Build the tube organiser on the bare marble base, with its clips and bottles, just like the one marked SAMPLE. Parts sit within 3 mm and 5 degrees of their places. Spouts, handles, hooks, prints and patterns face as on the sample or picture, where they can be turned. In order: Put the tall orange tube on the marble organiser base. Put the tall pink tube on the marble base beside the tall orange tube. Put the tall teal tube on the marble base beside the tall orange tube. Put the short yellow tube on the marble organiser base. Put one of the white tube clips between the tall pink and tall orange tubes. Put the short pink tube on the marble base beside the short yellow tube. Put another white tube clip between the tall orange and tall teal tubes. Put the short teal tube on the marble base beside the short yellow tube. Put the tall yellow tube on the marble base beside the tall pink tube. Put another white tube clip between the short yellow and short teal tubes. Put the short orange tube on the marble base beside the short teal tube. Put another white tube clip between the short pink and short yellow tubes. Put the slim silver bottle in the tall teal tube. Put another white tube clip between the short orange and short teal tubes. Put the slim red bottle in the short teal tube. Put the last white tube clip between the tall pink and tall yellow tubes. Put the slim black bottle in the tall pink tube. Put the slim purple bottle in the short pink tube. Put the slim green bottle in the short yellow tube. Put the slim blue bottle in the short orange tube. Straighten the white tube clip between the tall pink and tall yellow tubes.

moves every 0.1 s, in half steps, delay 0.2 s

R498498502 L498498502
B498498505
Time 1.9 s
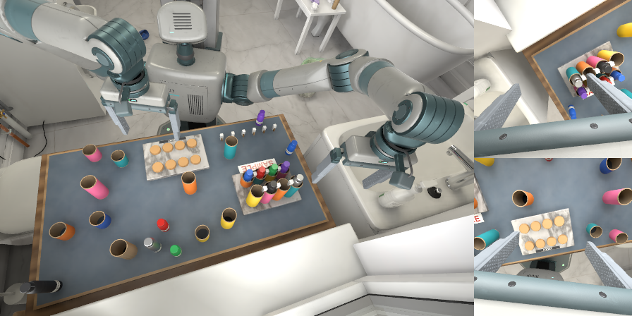C560 R459637341500600500400500508128e387586384 L585631308500600500400500508128e596603382

B494492517
B488483534
B482474550
B477468562
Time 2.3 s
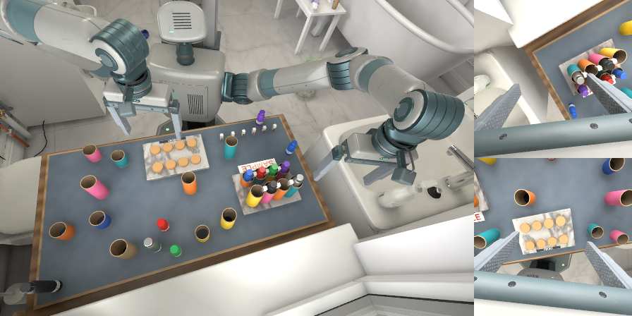C560 R462637343500600501400500503128e388586383 L589632315500600501400500503128e596603390

B475464569
B475463572
B476464570
B478468564
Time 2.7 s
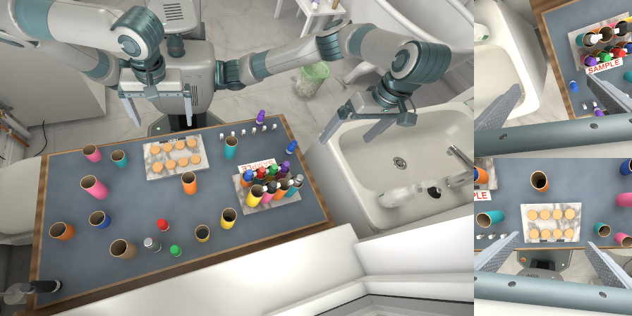C560 R468637354500600500401500485128e388586378 L599631350500600500401500484128e591603425

B482474553
B487482538
R500500500 B493490520
hold
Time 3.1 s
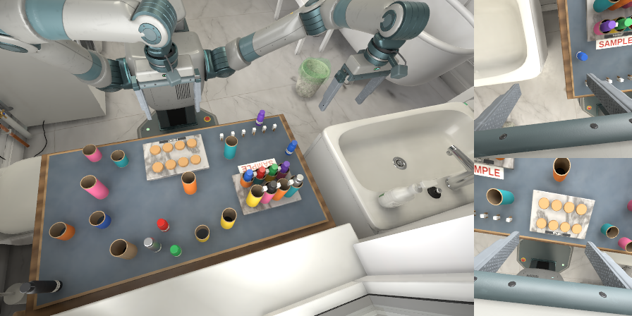C560 R473637363500600500405500470128e390586374 L602631379500600500405500469128e583603452

hold
hold
hold
hold
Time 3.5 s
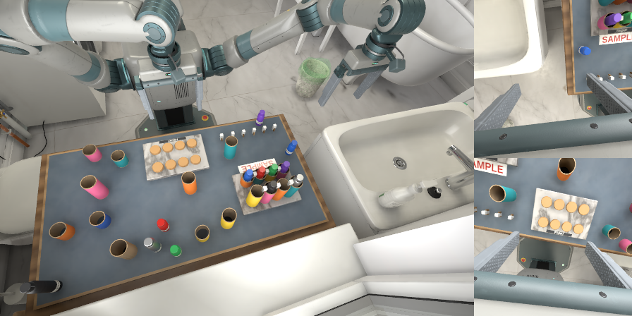C560 R473637363500600500405500469128e391586374 L602632380500600500405500468128e583603453

hold
hold
hold
hold
hold
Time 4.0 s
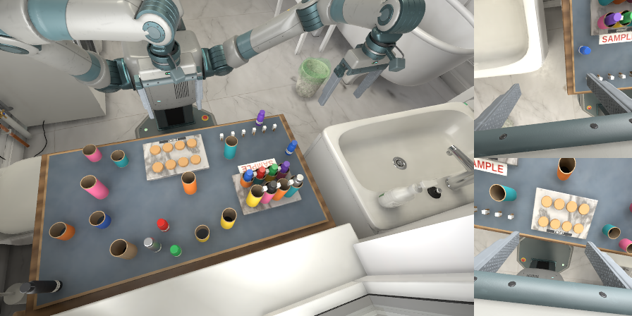C560 R473637363500600500405500469128e390586374 L602631381500600500405500468128e583603453

R498496502 L498494502
R498486502e502490498 L498486502e500490496
R498474502e502476498 L498472502e500476496
R496458502e502460498 L496458502e500460496
R496446502e502452498 L496444502e498450494
R496434502e504448498 L496434502e494444490
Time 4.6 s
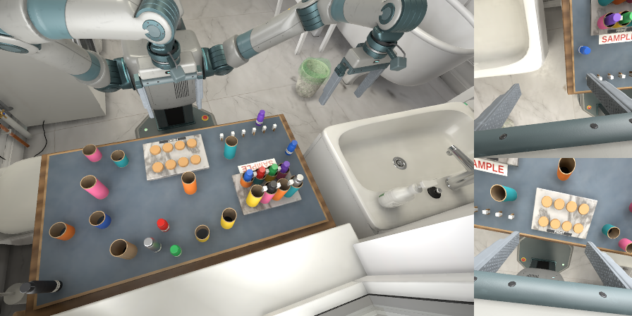C560 R473634363500600500405500469128e390583374 L602629381500600500405500468128e582600453

R498436500e506446498 L498434500e496444490
R498436500e506446498 L498434500e496444492
R498440500e504446498 L498438502e498444494
R498444502e502446496 L496442502e500446496
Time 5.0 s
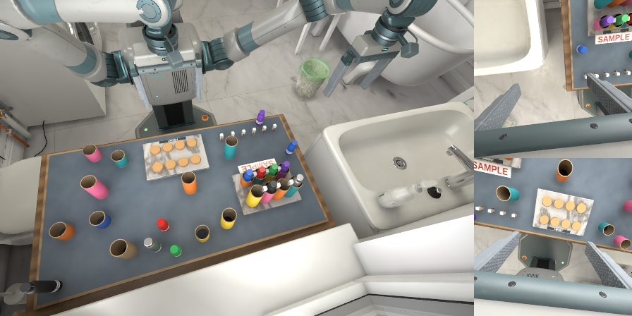C560 R473625363500600500405500468128e391574374 L602619381500600500405500468128e582591453

R498444502e502446496 L496444502e500446496
R498444502e502446498 L496442502e500446496
R498444502e502446498 L498444502e500446496
R498444502e502446498 L498442502e500446496
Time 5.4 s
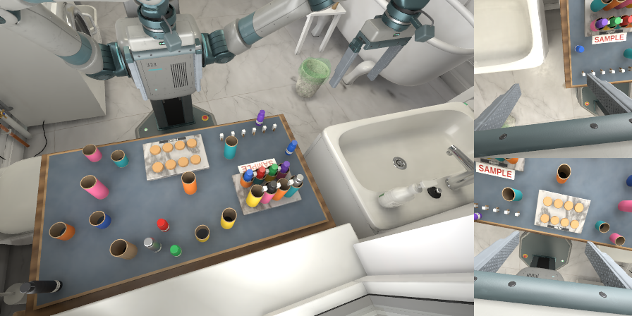C560 R473616363500600500405500468128e391565374 L602610381500600500405500468128e582582453

R496444502e502446496 L498442502e500446496
R496444502e502446496 L496442502e500444496
R496442500e502446496 L496442502e500444494
R498442500e504446498 L496442502e500444494
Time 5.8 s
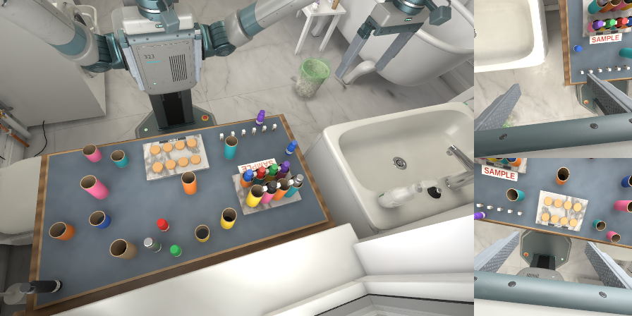C560 R473607363500600500405500468128e390556374 L602601381500600500405500468128e582573453

R498442502e504446498 L498442502e500446494
R498444502e504446498 L498444502e500446496
R498446502e502446496 L498444502e500446496
R496452502e500446496 L496450502e504448498
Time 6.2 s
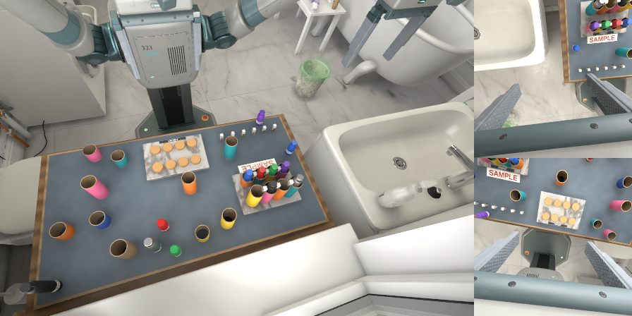C560 R473598363500600500405500469128e391547375 L602592381500600500405500468128e582564453

R496462502e500454494 L496460502e506454500
R496474502e500468494 L496474502e504470500
hold
hold
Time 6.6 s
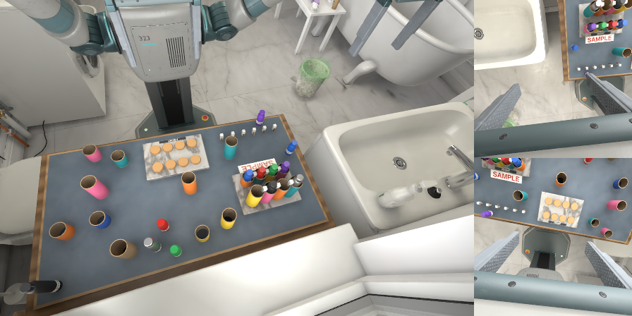C560 R473590363500600500405500469128e390539374 L602585381500600500405500468128e583556454

hold
L496496500500500500460
L486502497500500500460
L472510491500500500460e506510492
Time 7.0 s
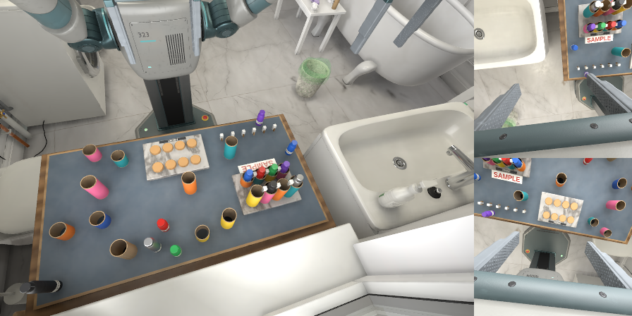C560 R473589363500600500405500469128e390539374 L602584381500600500405500468128e583556454

L451524480500502500460e512516490
L431534469500502500460
L409548459500502500460
L394556452500500500460
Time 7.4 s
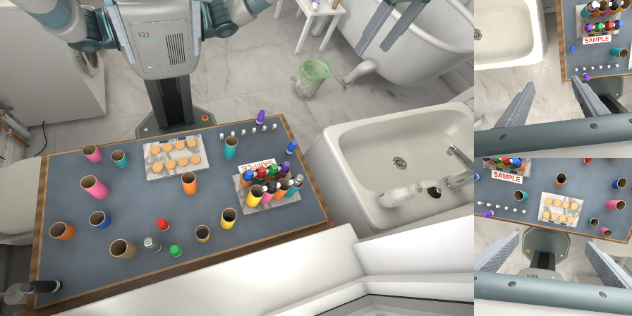C560 R473589363500600500405500469128e390539374 L596587378500600500405500469048e584557453

L382562448500500500469e493500472
L378566446e485496465
L378566446498502502500e481492459
L378568446e478494453
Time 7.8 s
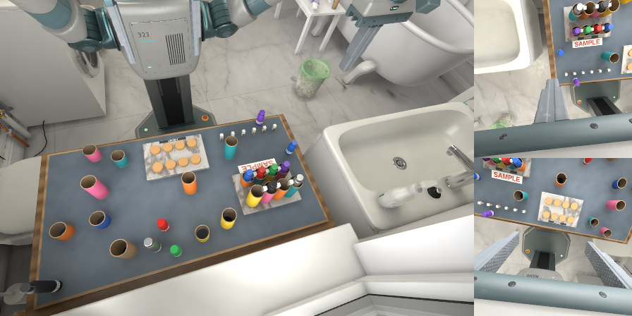C560 R473589363500600500405500469128e390538374 L579597370501600501405501469000e583557449

L380568446498502502500e482504441
L380570446e485514429
L380568446
L380568446
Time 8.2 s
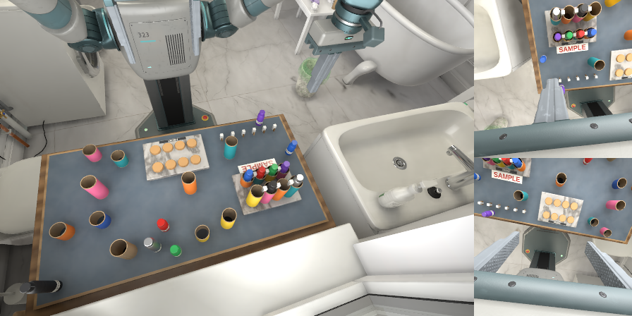C560 R473589363500600500405500469128e390539374 L560609361501600500405501470000e580557441

L378568446500502502500
L378570446e453500418
L380572446e447500416
L380570446e441502416
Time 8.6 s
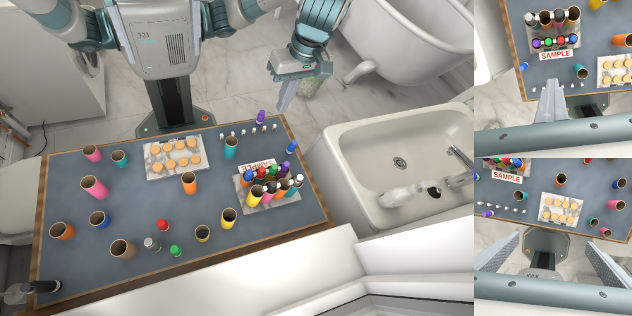C560 R473589363500600500405500469128e390539374 L541620351500600501404500471000e575558429

L382572446498502500500e439508414
L382572446e435512412
L384572446e431516411
L384574448e427522411
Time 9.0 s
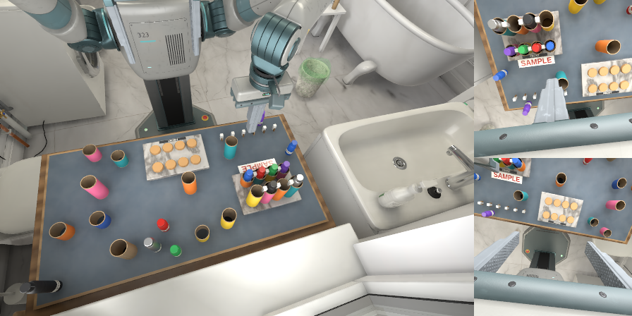C560 R473589363500600500405500469128e390538374 L523632342501600501404501471000e565558415

L384576448500502502500e423528411
L384576448e419532413
L386578448
L390580450
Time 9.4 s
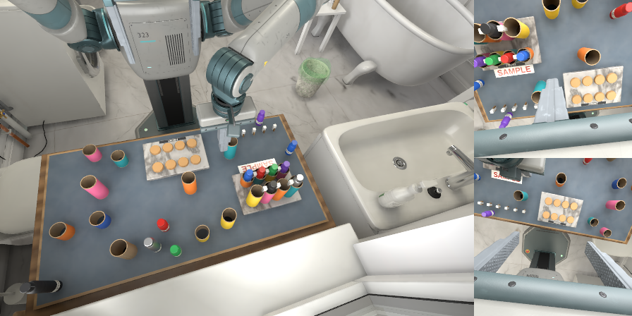C560 R473589363500600500405500469128e390538374 L504644333500600501404501472000e552562401

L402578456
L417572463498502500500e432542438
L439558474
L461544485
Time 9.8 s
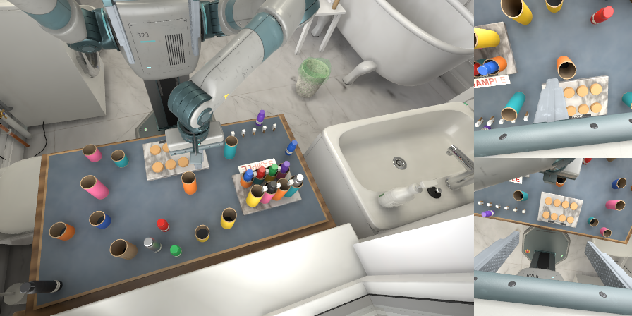C560 R473589363500600500405500469128e390538374 L488657325500600501404500472000e540568389

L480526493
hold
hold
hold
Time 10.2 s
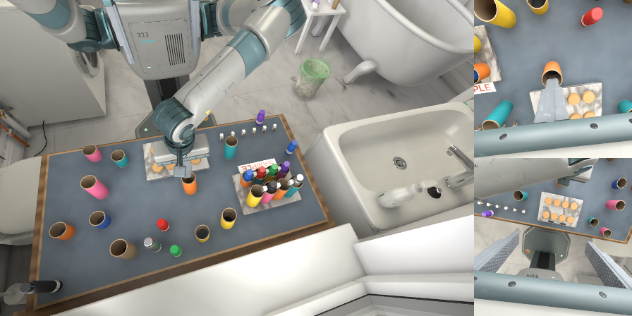C560 R473589363500600500405500468128e390538374 L483663323500600501404501473000e535571385

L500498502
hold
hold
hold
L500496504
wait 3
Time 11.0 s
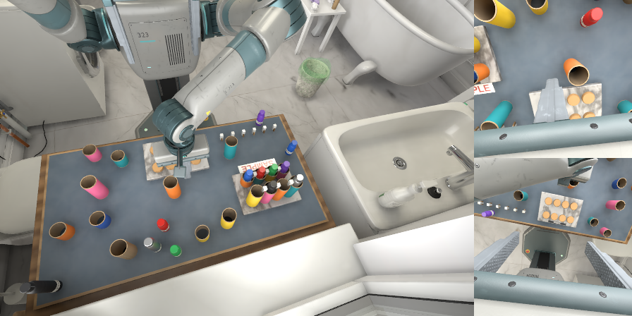C560 R473589363500600500405500469128e390538374 L483663323500600500404500473000e536571385

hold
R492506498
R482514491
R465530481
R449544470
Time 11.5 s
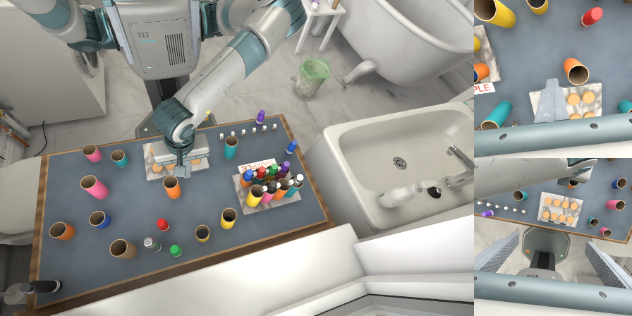C560 R472590362500600500405500468128e389539374 L483663323500600500404500473000e536571385

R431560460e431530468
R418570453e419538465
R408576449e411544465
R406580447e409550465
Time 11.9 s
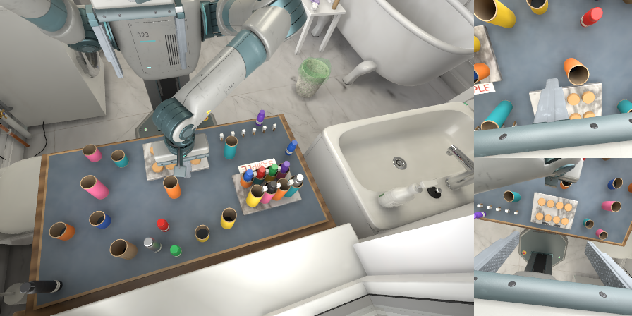C560 R462599356500600500405500469128e379543369 L483663323500600500404500473000e536571385

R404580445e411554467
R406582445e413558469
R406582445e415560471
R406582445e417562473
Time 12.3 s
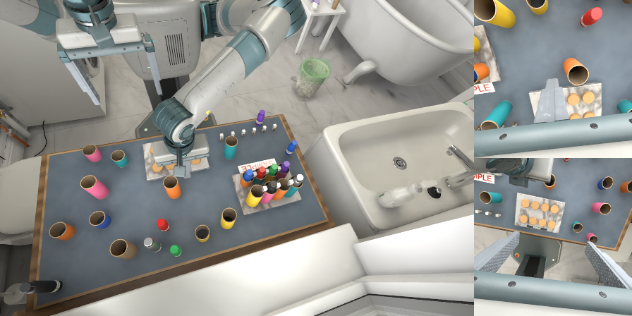C560 R447612347500600500405500468128e364551364 L483663323500600500404500473000e536571385

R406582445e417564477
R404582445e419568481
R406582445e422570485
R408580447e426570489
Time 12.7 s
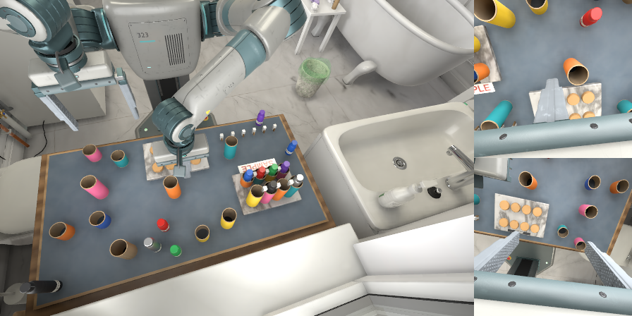C560 R432626337500600501405501468128e350561361 L483663323500600500404500473000e536571385

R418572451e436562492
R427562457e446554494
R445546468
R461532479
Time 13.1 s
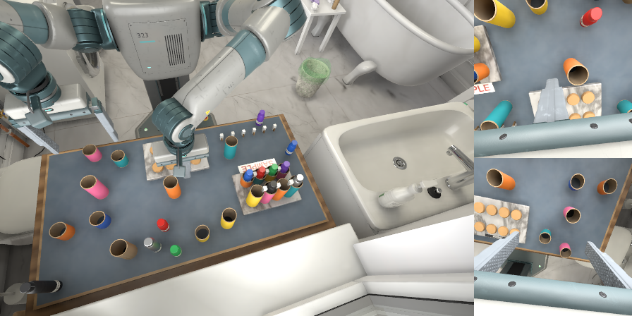C560 R418638329501600501405501469128e338572359 L482663323500600500404500473000e536571385

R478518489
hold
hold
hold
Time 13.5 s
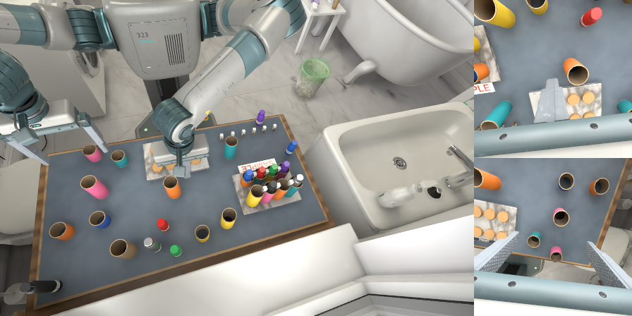C560 R412643326500600501405500468128e334576359 L483663323500600500404500473000e536571385

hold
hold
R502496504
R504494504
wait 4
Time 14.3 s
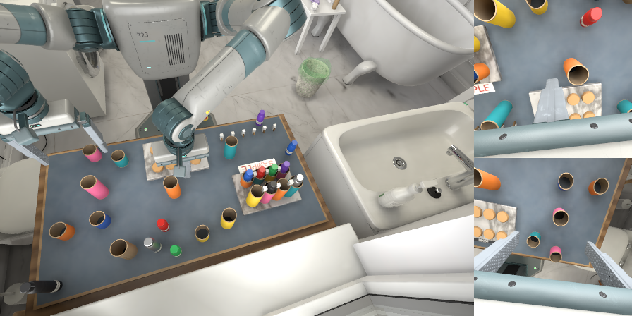C560 R413642326500600500405500469128e334575359 L483663323500600500404500473000e536571385

L490494498
L474492491
L451490482
L435492478e437514474
L437500478e439518474
